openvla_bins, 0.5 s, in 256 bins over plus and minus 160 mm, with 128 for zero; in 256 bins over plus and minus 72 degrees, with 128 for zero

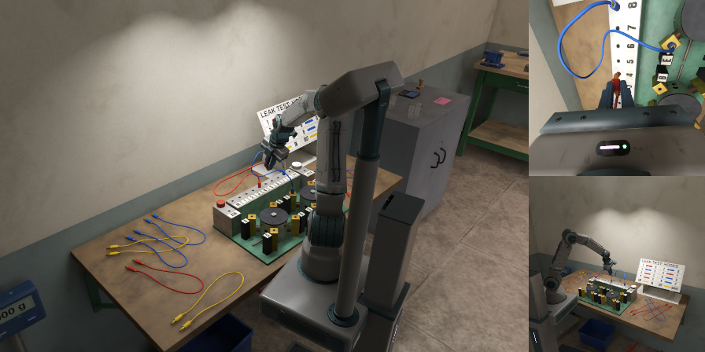R 19 -44 1755, -25 69 68, 70 62 -37, 12. Base. Camera 1094, 1 -86 -52

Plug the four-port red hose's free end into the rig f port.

223 125 147 95 130 147 0 128 128 128
